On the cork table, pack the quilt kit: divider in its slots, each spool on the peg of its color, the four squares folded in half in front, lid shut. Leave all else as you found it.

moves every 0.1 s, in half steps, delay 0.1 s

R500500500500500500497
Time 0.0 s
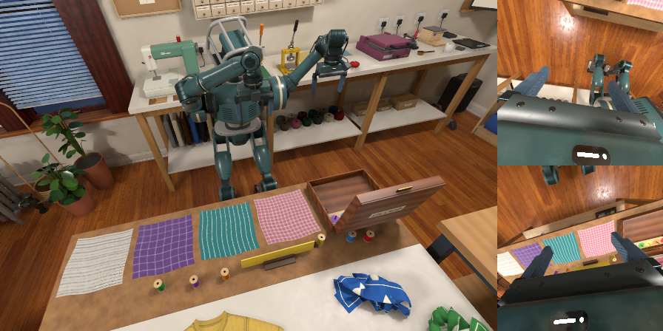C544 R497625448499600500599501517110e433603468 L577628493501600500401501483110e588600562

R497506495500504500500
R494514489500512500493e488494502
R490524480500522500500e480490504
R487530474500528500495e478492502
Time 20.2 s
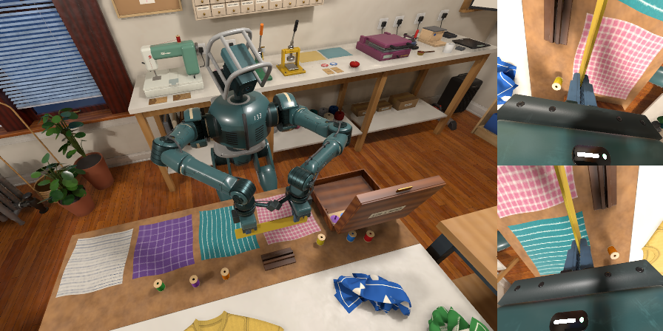C544 R485689365499600500523500403003e420622401 L529689375501600499477501597004e577638433

R491500538 L489500537
R496500521 L494500520
hold
hold
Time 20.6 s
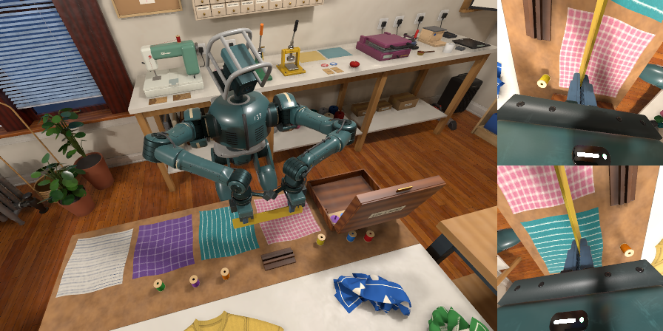C544 R483689374499600500523500403003e415620403 L527689384500600500477500597004e581638435

hold
hold
B500503500
B500506500
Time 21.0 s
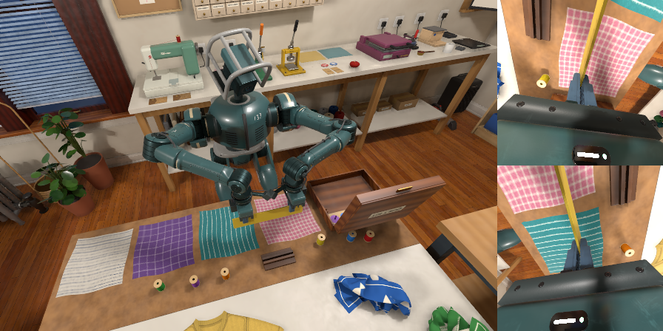C544 R483689374499600500523501403003e415620403 L527689384500600500477500597004e581638435

B500509500
B500511500
B499514500
B499517501
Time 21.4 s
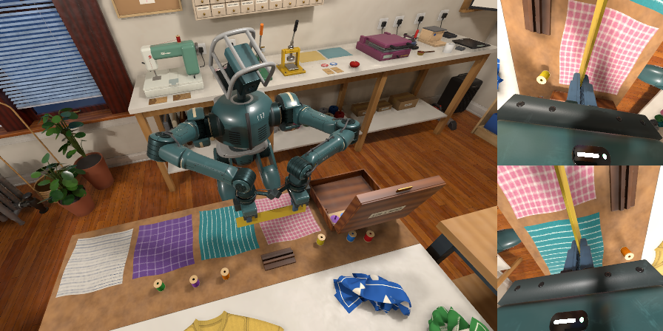C544 R487689375499600500523501403003e419620404 L531689385500600500477500597004e584638436

B499520501
B500522500
B500524500
B499527501
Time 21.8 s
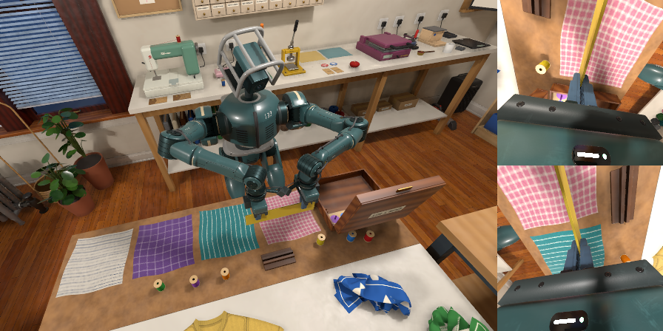C544 R496689378499600500523501403003e427620406 L540689388500600500477500597004e593638438

B499529501
B499530500
B499532500
B499534501
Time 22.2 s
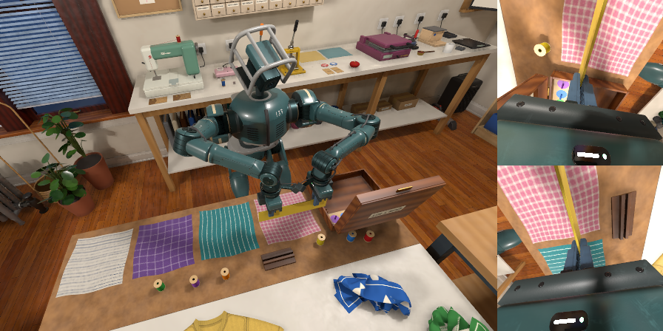C544 R509689381499600500524501403003e439620409 L553689391500600500476500597004e605638442

B499536501
B499537501
B499538501
B499538501
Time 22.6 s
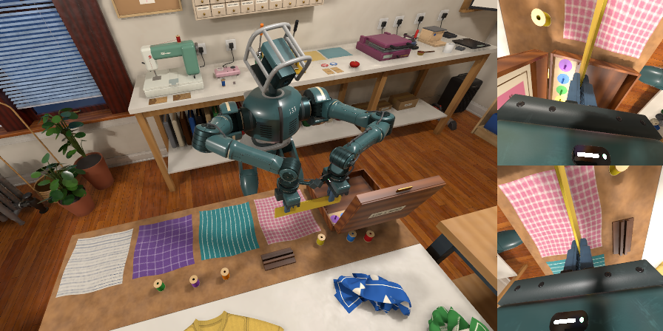C544 R525689385499600500524501403003e455620412 L569689395500600500476500597004e620638446

B499539500
B499539500
B499539501
B499539501
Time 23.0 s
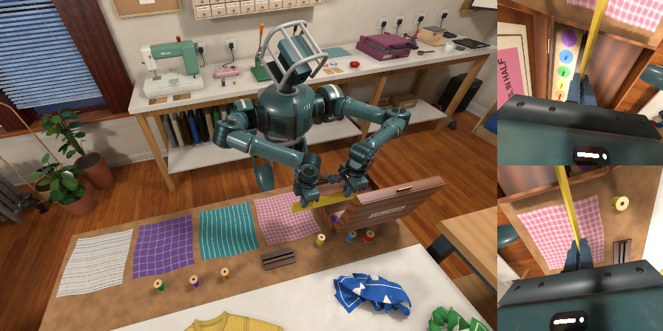C544 R541689389499600500524501403003e471620417 L586689399500600500476500597004e637638450

B499538501
B499538501
B499538501
B499536500
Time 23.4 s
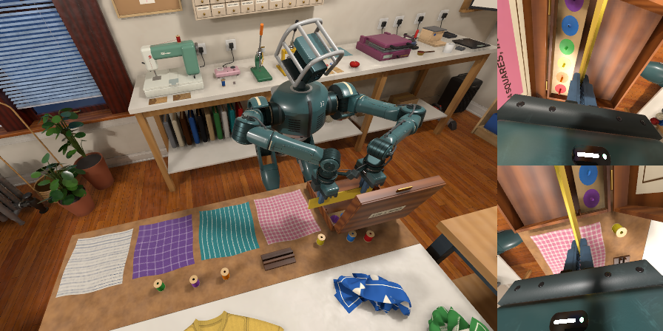C544 R558689393499600500524501403003e488620421 L602689404500600500476500597004e654638455

B499535500
B499534501
B499533501
B499531501
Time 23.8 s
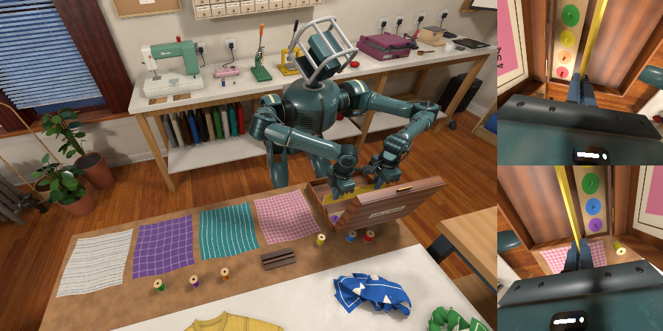C544 R573689397499600500524501403003e503620425 L617689408500600500475500597004e669638459

B499528500
B499526500
B500524500
B500522501
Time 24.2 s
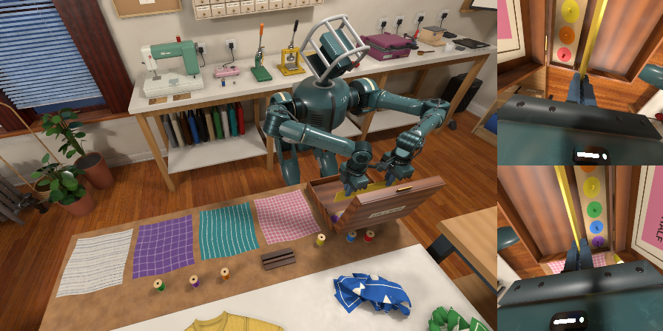C544 R585689400499600500525501403003e516620428 L629689411500600500475500597004e681638462

B499519501
B499517500
B500514500
B500511500
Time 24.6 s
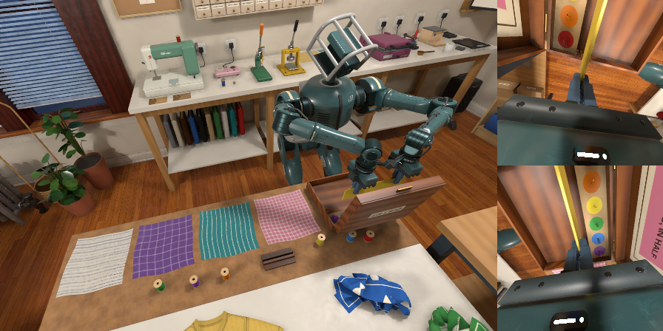C544 R593689403499600500525500403003e524620430 L637689413500600500475500597004e690638465

B500508500
B500505500
hold
hold
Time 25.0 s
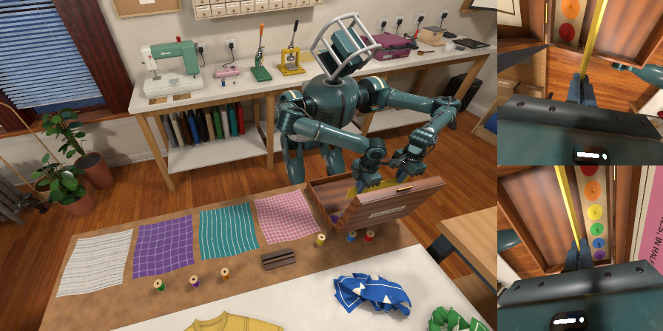C544 R596689403499600500525501403003e528620431 L641689414500600500475500597004e693638466

hold
hold
R489502498500500500500 L489502496500500500500
R478504494 L478504494
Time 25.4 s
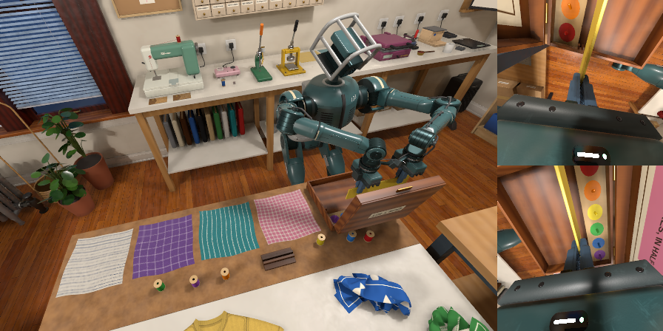C544 R596689403499600500525501403003e528620431 L640689414500600500475500597004e693638466

R465504489 L465504489
R458506486 L458506486
R452506485 L452508485
R452508485 L452508485
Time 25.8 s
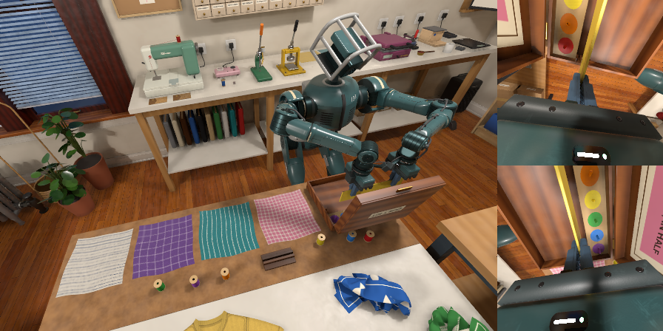C544 R588690401499600500525501403003e522621431 L632690411500600500475500597004e688639462

R454508485 L454510485
R456508486500502500500 L456512486
R467512490 L467514490
R480514494 L480516494500500500500
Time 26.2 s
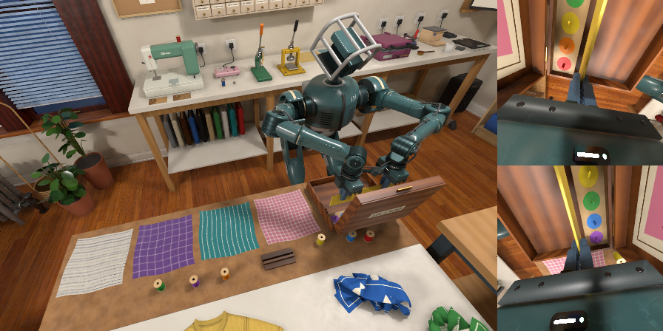C544 R578692397499600500524501403003e515623433 L623692408500600500476500597004e679640457

R489514496 L489516496
R496512499 L496514499
R498506500
R500502500 L500502500
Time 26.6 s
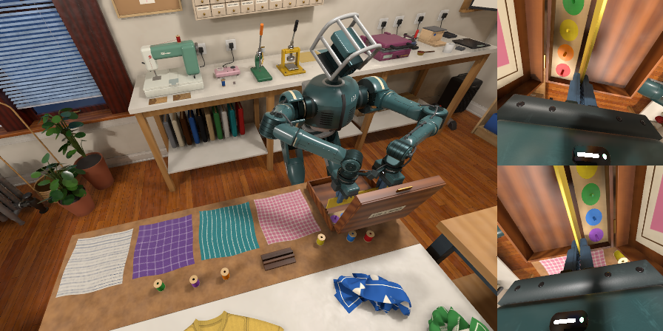C544 R576695397499600500524501403003e513624433 L620695407500600500476500597004e677642456

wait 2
R500500500 L500502500
R500502500 L502504500500502500500e500496500
R500504502500502498500 L502506500e500496500
R500506502 L502506500
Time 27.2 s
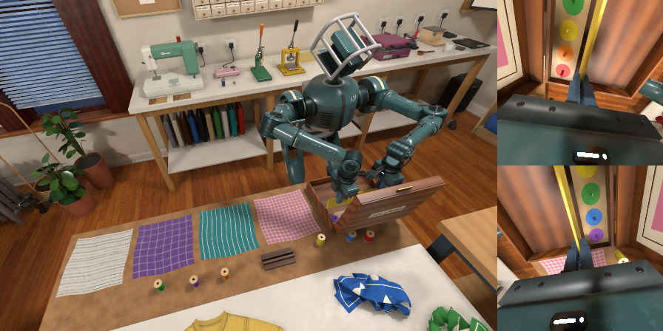C544 R576695397499600500524501403003e513624433 L620695407500600500476500597004e677642456

R500508502 L502508500
R500508500 L502510500500500500500
R500508500 L502510500
R500508500 L502510500
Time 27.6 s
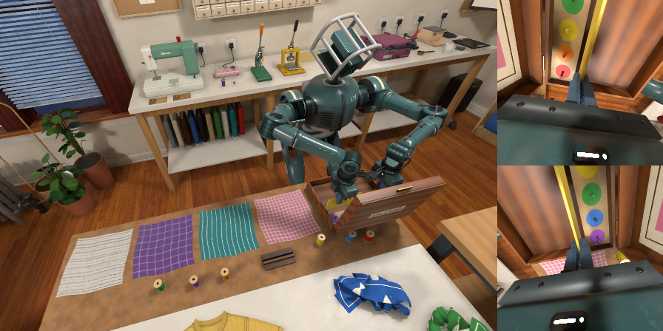C544 R576697397499600500523500403003e512625432 L621697407500600500477500597004e677642456

R500508500 L500510500
R500508500 L500508500
R500508500 L500508500
R500508500e504494501 L500508500
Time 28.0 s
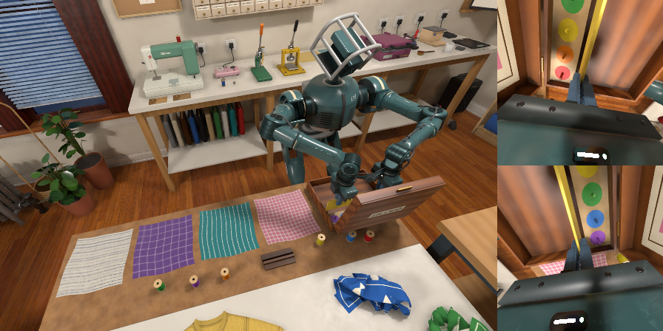C544 R576699397499600500523500403003e512626432 L621699407500600500477500597004e677643456

R500506500e504494501 L500508500
R500502500e500500500 L500506500
Re500504498
R500500500
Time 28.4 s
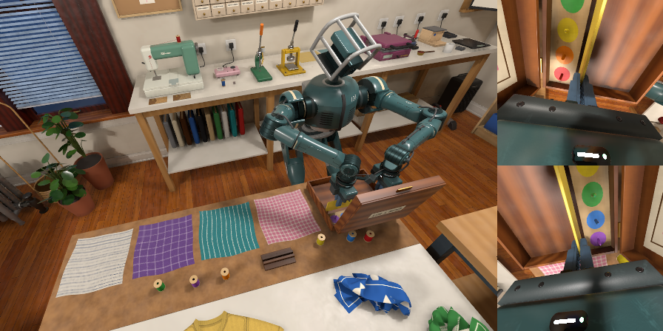C544 R576701397499600500523500403003e513625432 L621700407500600500477500597004e677644456

hold
hold
R500502500 L502502500
R500504500 L502506500
R500508500 L500510500
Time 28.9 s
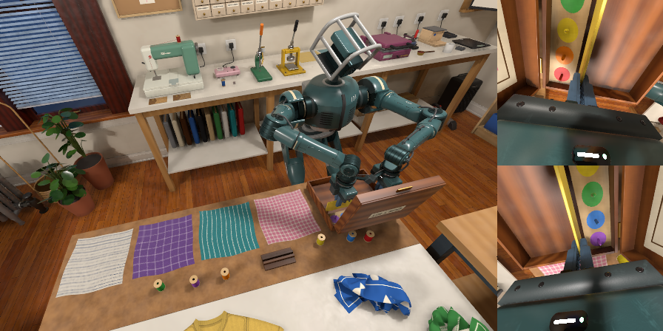C544 R576701397499600500523500403003e513626432 L621701407500600500477500597004e677644456

R500512500 L500512500
R500512500 L502512500
R500512500 L500512500
R500512500500500500500 L500512500
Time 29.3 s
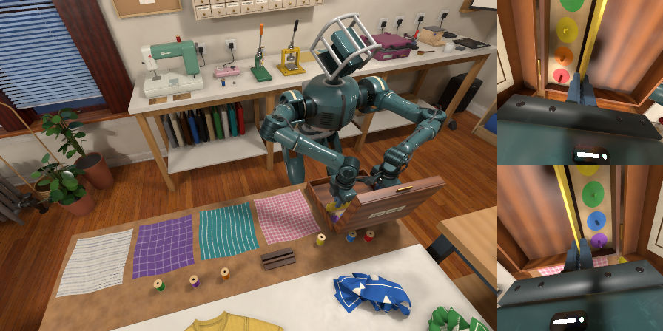C544 R576703397500600500523500403003e513627431 L621703407500600500477500597004e677645456

R498512500 L500512500
R500512500 L500512500
R500512500 L500512500
R500512500 L502512500
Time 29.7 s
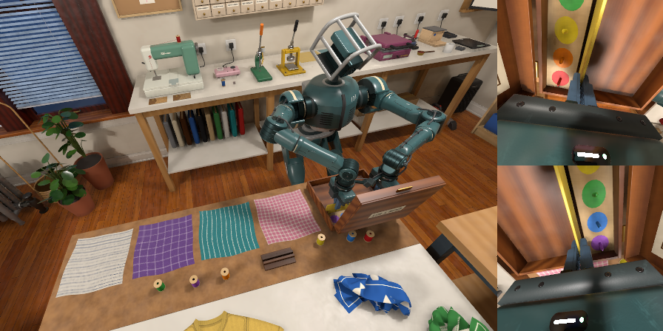C544 R576706397499600500523500403003e513628431 L621706407500600500477500597004e677647456

R500512500 L502512500
R498510500 L500510500
R498508500 L500506500
hold
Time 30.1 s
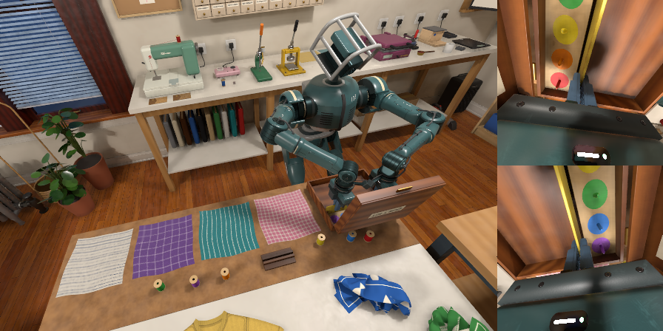C544 R577708397499600500523500403003e514629431 L621708407500600500477500597004e677648456

hold
R498508500500500500521 L500506500500500500521
hold
hold
hold
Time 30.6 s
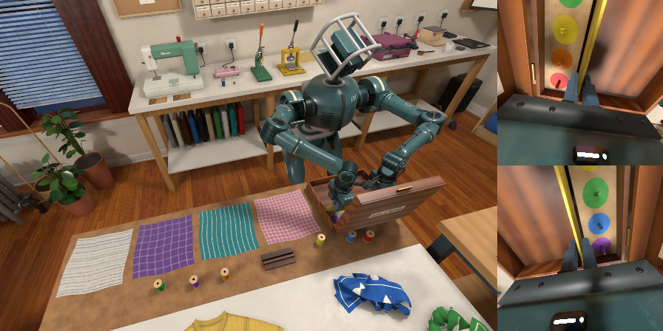C544 R576709397499600500523500403015e514630431 L621709407500600500477500597015e677648456

hold
hold
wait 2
R500488500 L500488500
R502474500 L500476500
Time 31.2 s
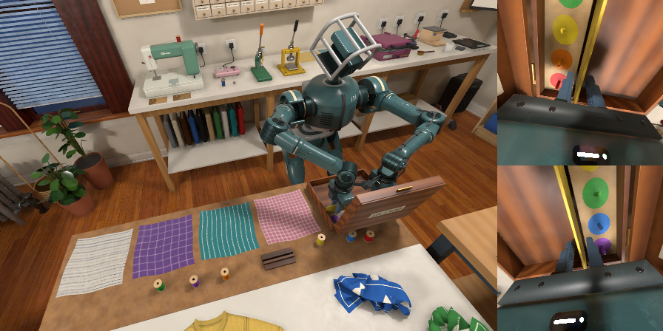C544 R576709397500600500523500403024e513630431 L621708407500600500477500597025e677648456

R502460500 L500460500
R500452500 L500452500e498468502
R496450499502502500500 L504450501501500506500
R487458496502506498503 L511454502500500512506
